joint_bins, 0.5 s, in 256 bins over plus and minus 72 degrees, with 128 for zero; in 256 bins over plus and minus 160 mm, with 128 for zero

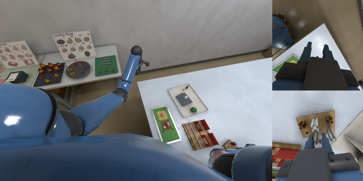R joints 73 27 70 0 -97 -28, 229 -712 75, 0 0 -100, -72 -70 0, 25. L joints -8 39 81 0 -113 79, 653 130 252, 12 -2 -99, 94 -33 12, 36. Torso joints 689. Base. Camera 97 15 850, 51 12 -85, 23 -97 0

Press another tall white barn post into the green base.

128 128 128 128 128 128 1 128 128 128 128 128 128 99 128 128 128 128
